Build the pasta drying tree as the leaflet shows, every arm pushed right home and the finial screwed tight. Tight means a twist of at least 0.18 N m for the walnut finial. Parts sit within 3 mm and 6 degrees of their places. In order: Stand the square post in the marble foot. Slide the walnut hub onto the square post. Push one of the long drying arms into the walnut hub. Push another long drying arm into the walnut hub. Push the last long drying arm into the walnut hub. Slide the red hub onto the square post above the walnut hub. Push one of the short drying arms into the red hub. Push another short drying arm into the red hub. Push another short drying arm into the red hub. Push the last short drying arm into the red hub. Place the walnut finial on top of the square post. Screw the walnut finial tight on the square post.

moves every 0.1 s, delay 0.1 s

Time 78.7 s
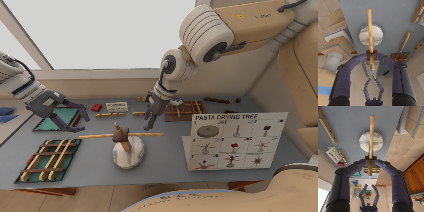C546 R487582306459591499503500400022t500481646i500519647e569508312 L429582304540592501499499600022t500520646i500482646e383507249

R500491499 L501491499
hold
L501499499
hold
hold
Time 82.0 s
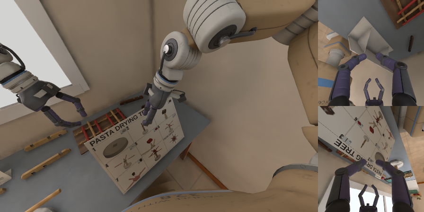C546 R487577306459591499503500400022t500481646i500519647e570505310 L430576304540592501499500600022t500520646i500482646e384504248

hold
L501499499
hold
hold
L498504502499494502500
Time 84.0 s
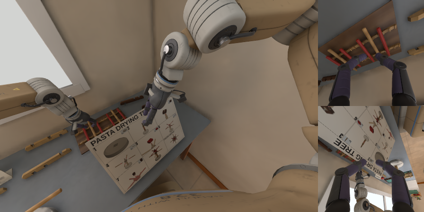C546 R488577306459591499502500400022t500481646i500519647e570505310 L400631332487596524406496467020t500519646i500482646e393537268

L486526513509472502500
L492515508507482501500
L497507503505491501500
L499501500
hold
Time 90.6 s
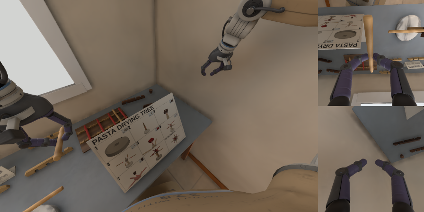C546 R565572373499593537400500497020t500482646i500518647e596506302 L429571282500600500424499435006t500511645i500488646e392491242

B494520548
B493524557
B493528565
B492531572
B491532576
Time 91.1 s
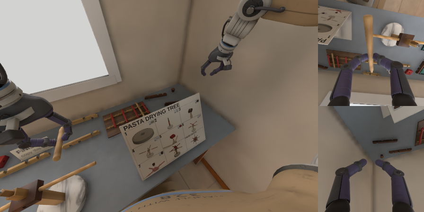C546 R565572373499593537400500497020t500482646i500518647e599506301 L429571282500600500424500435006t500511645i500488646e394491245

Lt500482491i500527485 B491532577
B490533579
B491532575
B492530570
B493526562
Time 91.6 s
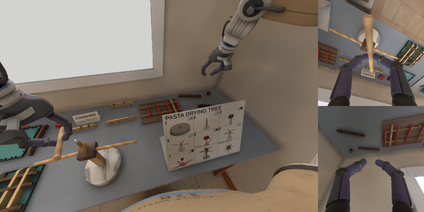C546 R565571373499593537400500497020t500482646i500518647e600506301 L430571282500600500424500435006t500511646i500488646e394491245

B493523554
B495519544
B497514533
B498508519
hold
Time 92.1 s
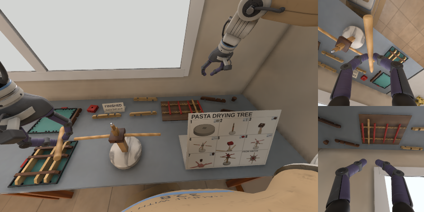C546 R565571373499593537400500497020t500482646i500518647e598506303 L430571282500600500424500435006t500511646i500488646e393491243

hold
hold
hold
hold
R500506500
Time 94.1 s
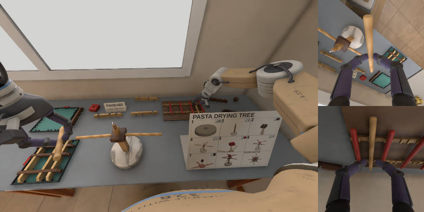C546 R572640386499593537400500497020t500482646i500518647e590546316 L430571282500600500424500435006t500511646i500488646e392491242

hold
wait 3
R498498499
hold
hold
hold
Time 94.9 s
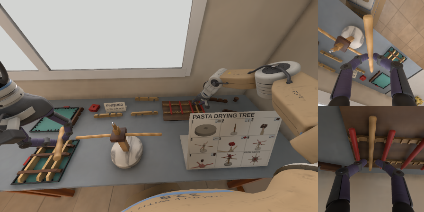C546 R572641387499593537400500497020t500482646i500518647e590547316 L430571282500600500424500435006t500511646i500488646e392491242

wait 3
R500501499
R500504499
R500509499
R500512499501500501500
R500512498
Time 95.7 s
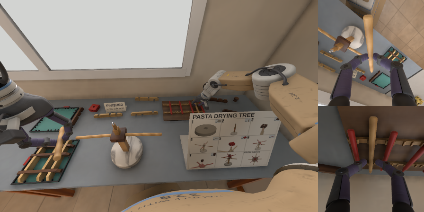C546 R572644387499593537400500497020t500482646i500518647e589549316 L430571282500600500424500435006t500511646i500488646e392491242

R500508498
hold
hold
hold
Rt500505500i500494500
hold
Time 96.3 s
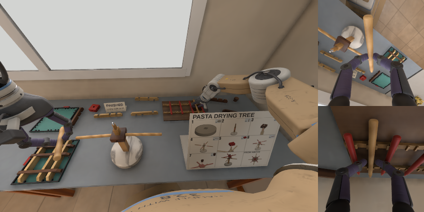C546 R572648387498592538400499497020t500482646i500518647e588552316 L430571282500600500424500435006t500511646i500488646e392491242

Rt500505500i500494500
Rt500505500i500494500
Rt500501500i500498499
Rt500507497i500488495
Rt500514493i500478489
Rt500519490i500472484
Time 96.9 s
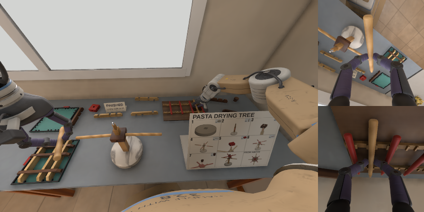C546 R572648387498592538400499497009t500487646i500512647e588552316 L430571282500600500424500435006t500511646i500488646e392491242

R499493499 L503497499501502499500
R499484498t500519491i500472485 L510495499502506497500
R496472496499496499500 L522490500504513495500
R491460494498489497500 L535486502507521492500
R482456489496478496500 L544487504509526490500
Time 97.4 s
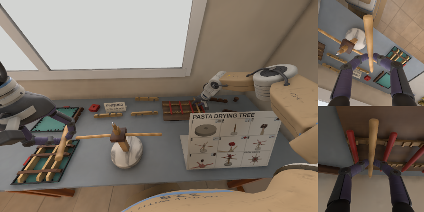C546 R572642386498593537400500495006t500488645i500511646e590548315 L435569282504600503418505442006t500511646i500488646e392490241

R472459483494468494500 L549494504511529489500
R467464479494461494500 L551504504513530489500e502507512
R463465478494457494500 L552513505515530489500
R463466478495456496500e487481502 L550517504516529490500
R462466478496455497500e485483502 L549518504517527491500
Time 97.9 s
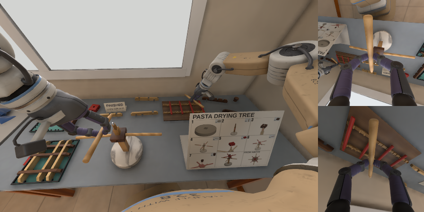C546 R557622379488596526420506441006t500488645i500511646e589532316 L461569286526595515404527493006t500511646i500488646e395492247

R463467477497455499500 L540516502515522492500
R462466477498455501500 L529511501511515494500
R463467477500456502500 L515506500506508497500
R463467478501456504500 L505502499503504499500
R463467478501456505500
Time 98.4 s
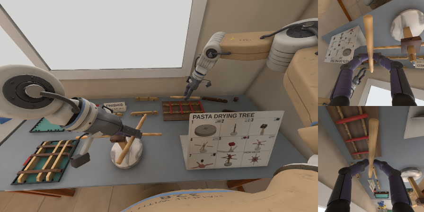C546 R538605367476597508489505401006t500489645i500511646e583522315 L480576288542588523412534532006t500511646i500488646e399498256

R462466478502456507500
R462467477504457509500
R463467477505457511500 Lt500482492i500528484
R465468478505459511500
R465469479506460512500
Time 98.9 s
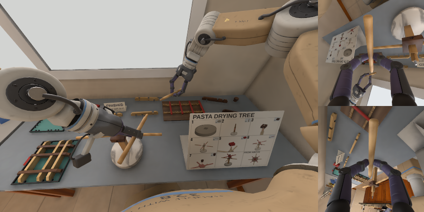C546 R518588356464593489562515423006t500489645i500511646e573512314 L480577288543587524412534534006t500511646i500488646e399499256

R470474482505467512500
R480481487504477509500
R489488492502486506500
R495495496
R499498498500499501500
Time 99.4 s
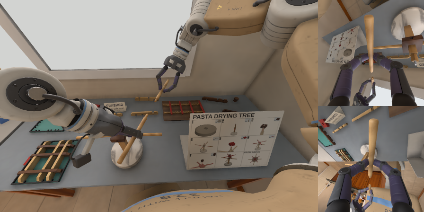C546 R504577348458588476588533466006t500489645i500511646e566507312 L480577288543587524412534534006t500511646i500488646e400499257

hold
hold
hold
hold
R501500498
hold
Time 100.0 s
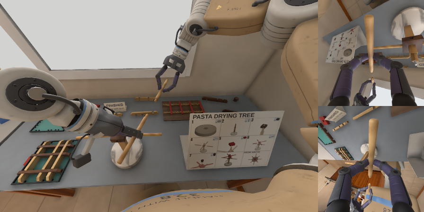C546 R504576348457587476588534467006t500489645i500511646e566507312 L480577288543587524412534534006t500511646i500488646e399499256

hold
hold
B500500504
B499501516
B499501532
B499501547
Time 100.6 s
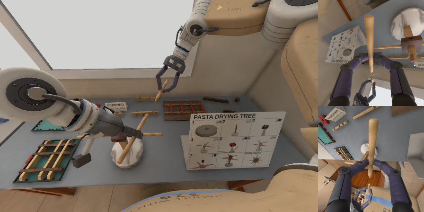C546 R504577348457587476588534467006t500489645i500511646e566508312 L480577288543587524412534534006t500511646i500488646e399499256

B498501558
B498501566
B498501568
B498501566
B498501561
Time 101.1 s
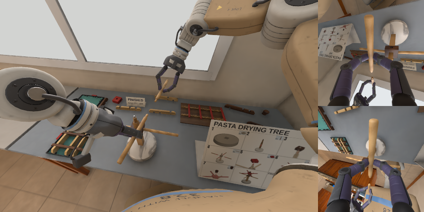C546 R504577348457587476588534467006t500489645i500511646e566508312 L480577288543587524412534534006t500511646i500488646e400499256

B499501550
B499500535
B499500518
hold
hold
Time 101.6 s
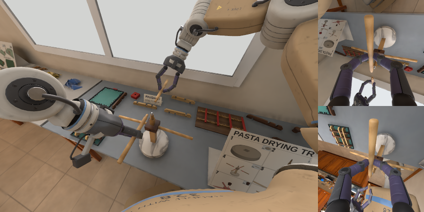C546 R504577348458587476588534467006t500489645i500511646e566508312 L480577288543587524412534534006t500511646i500488646e400499256

hold
hold
R500506498 L500507499
R500516498 L500517499
R500531498 L501532499
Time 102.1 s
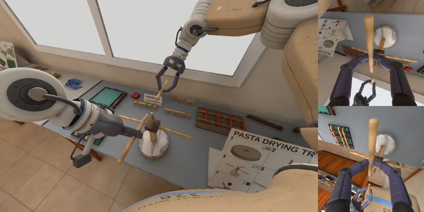C546 R504578348457587476588534467006t500489645i500511646e566508312 L480578288543587524412534534006t500511646i500488646e400499257

R501543499 L501543499
R501548499 L501550499e505533523
R501547498 L500549499
R500535498 L500536499
R500523498 L500523498
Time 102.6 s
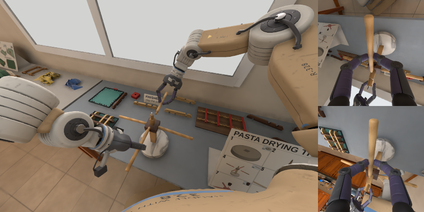C546 R504600348457587475588534467006t500489645i500511646e567520317 L481600288543587523412534534006t500511646i500488646e402514267

R500510498 L500511498
hold
hold
hold
hold
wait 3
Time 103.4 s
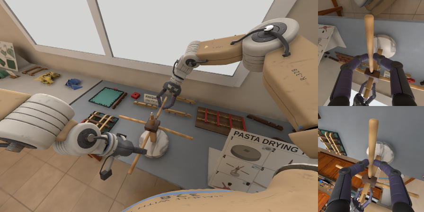C546 R504606348457587476588534467006t500489645i500511646e567524318 L481607288543587524412534534006t500511646i500488646e403519270

R499498497 L500499499500499500500
R498498496 L500499501
R497498495500499501500 L500498502500499500500
R497498494 L500498502500499500500
R497499493 L501498503500499500500
R497499493 L502499504
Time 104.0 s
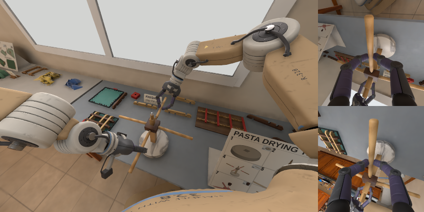C546 R503606346457587475588535468006t500489645i500511646e567524318 L481607289542587524412534532006t500511646i500488646e403519270

R498498493 L502499504
R498498494 L502499504
R498498493 L502498504
R498499493 L501499503
R498499493 L501499503t500481491i500527485
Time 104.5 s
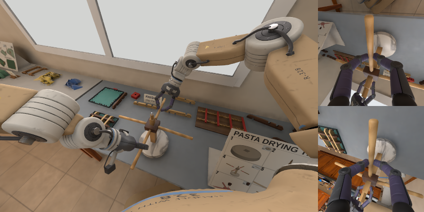C546 R502606344457587475588535468006t500489645i500511646e569523318 L482607292542587524412534532006t500511646i500488646e404520271

R498499493 L502499504
R499498495 L502498503
R499498496
hold
hold
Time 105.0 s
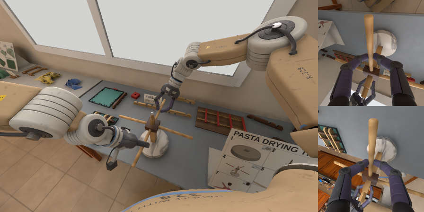C546 R501606342457587476588535467006t500489645i500511646e569523318 L483607294542587524412534532006t500511646i500488646e405520271

hold
R500500498498500501500 L499500499503499499500
R500502499496500501500 L499502498505499498500
R500502499497499501500
hold
hold
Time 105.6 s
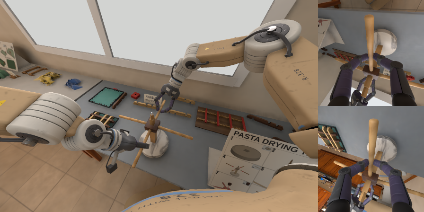C546 R502607342456585472588535467006t500489645i500511646e569525318 L483608293544586528412534532006t500511646i500488646e404522271

hold
Rt500510496i500485494 Lt500490496i500514494
Rt500501500i500499500 Lt500499500i500501500
Rt500498500i500502500 Lt500502500i500498500
Rt500496500i500504500 Lt500504500i500496500
Rt500494499i500506499 Lt500511499i500490499
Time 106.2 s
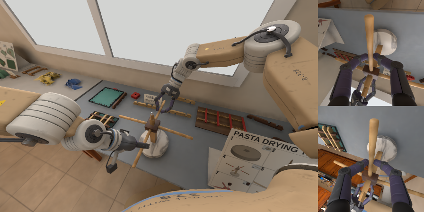C546 R502607342456585472588535467011t500486646i500514647e569525318 L483608294544586528412534532011t500513647i500486646e404521271

Rt500494500 Lt500524499i500477500
Rt500497500 Lt500527500i500473501
Li500480501
Li500490500
hold
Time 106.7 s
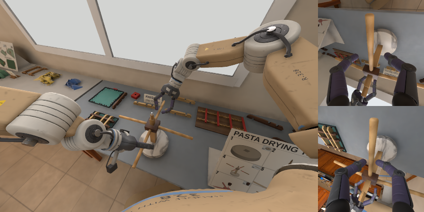C546 R502607342456585472588535467022t500481646i500519646e569525318 L483608294544586528412534532067t500542646i500459647e404521271

hold
hold
R502494499 L498495497
R504488501 L495488496
R506476503 L493475494e494480489
R508461503 L492461494e492468482
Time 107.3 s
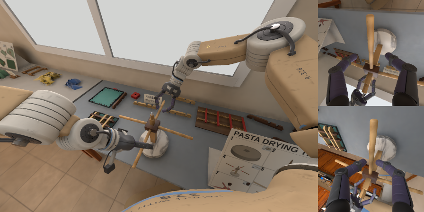C546 R503604343456585472588535467022t500481646i500519646e569523318 L481604293544586528412534532070t500544646i500457647e403520270

R507450502500501500500 L494450494
R503445500 L497444496
R500452498 L499451498
R499466498 L500465499
R500481499 L501479500
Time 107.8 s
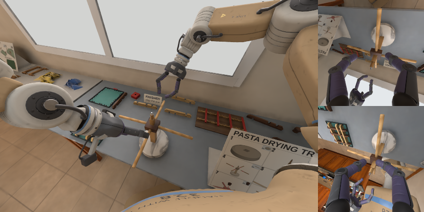C546 R505580344455585473587535466022t500481646i500519646e571510313 L479580291544585528412534532070t500544646i500457647e399502259

R500492499
L500497499
hold
hold
R500498498 B500501499
B501505492
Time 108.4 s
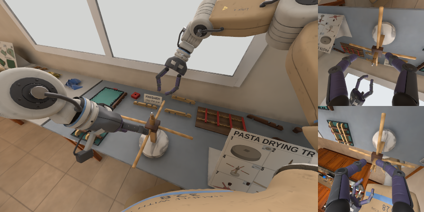C546 R505577344455585473587535466022t500481646i500519646e570508312 L479576291544586528412534532070t500544646i500457647e398500257

B502510482
B504516473
B505522463
B507527455
B508531446
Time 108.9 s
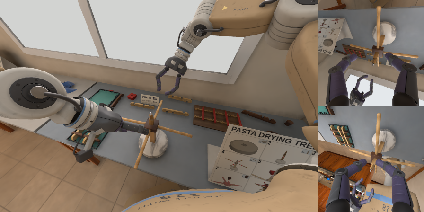C546 R505576344455585473587535466022t500481646i500519646e569508312 L479576291543586528412534532070t500544646i500457647e398500257

B509535439
B511539433
B512543427
B512544424
B513546419
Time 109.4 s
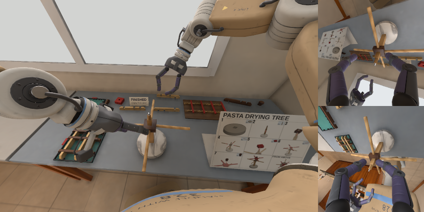C546 R505576344455585473587535466022t500481646i500519646e570508312 L479576292544586528412534532070t500544646i500457647e398500257

B514547417
B514548417
B514548418
B514547418
B513545420
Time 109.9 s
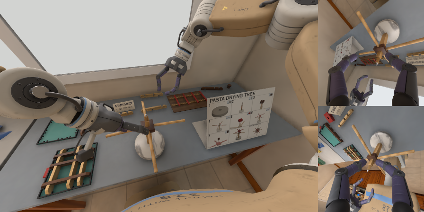C546 R505576344455585473587535466022t500481646i500519646e570508310 L479577292544586528412534532070t500544646i500457647e397500260

B512544423
B511542428
B510538435
B509534441
B508530448
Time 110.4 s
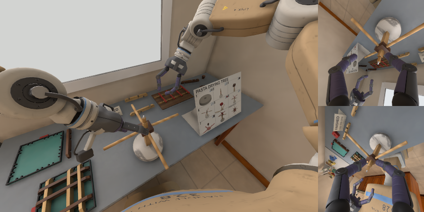C546 R505576344455585473587535466022t500481646i500519646e570508312 L479576291544586528412534532070t500544646i500457647e399500257

B506525458
B505520466
B504514475
B502509485
hold
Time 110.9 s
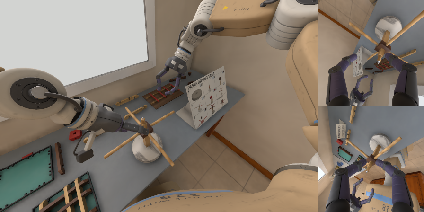C546 R505576344455585473587535466022t500481646i500519646e571508312 L480576291544585528412534532070t500544646i500457647e399500257

hold
hold
hold
hold
L498500499
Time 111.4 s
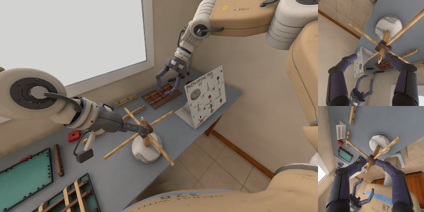C546 R505576344455585473587535466022t500481646i500519646e570508312 L479576291544586528412534532070t500544646i500457647e398500257

L492503501499498501500
L483509504498496502500
L469517508497494503500
L457525512497492504500
L449529514496490505500
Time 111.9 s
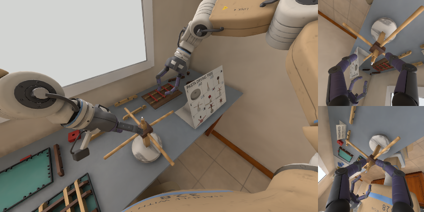C546 R505576344455585473587535466022t500481646i500519646e570508312 L472581294540587528409533527070t500544646i500457647e395503257

L447530515496489505500e480518495
L447530515496489505500e482517495
L447530515496488506500e485518497
L447531515496488506500e487518498
L448531515497488506500
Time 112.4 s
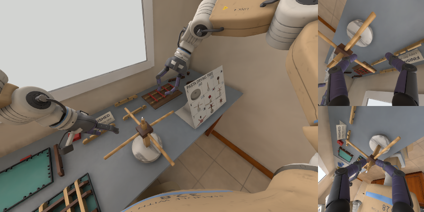C546 R505576344455585473587535466022t500481646i500519646e570508312 L444597302527592527404526506070t500544646i500457647e384513254

L447530515498488506500
L448529515498489506500
L447531515498488506500
L448531516498488506500
L449530516499488506500
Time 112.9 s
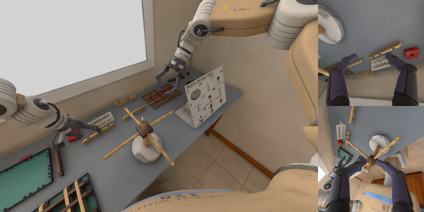C546 R505576344455585473587535466022t500481646i500519646e570508312 L416615311512596526403517485070t500544646i500457647e379523253

L448529516499488506500
L448530516499488506500
L449530517500488506500
Re496502501 L451528516501489506500e508532512
L454526515501489506500e511534513
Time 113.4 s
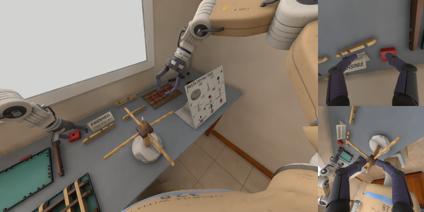C546 R505576344455585473587535466022t500481646i500519646e571508312 L388632320498597523407506464070t500544646i500457647e380534257

L466520511501492505500e513526513
L479512508501495504500
L490505504
L498500501501499501500
hold
